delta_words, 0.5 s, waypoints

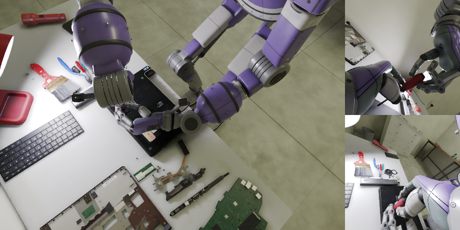R -107 631 372, 0 100 -4, -3 4 100, 18, tips 15 30 124, 24 63 125, 7 63 125, -10 40 66. L -111 681 371, -80 2 60, 60 5 80, 10, tips 15 -30 124, 21 -55 126, 4 -54 125, -10 -35 99. Base. Camera 788, 7 89 45, 100 -8 0

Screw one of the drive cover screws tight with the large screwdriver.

R down 3 near 1 cw 1 close 18t504533485i497484494m499484492r500500495 L right 0 tipaway 0t500501500i500500500m500500500r500500500 B500500500
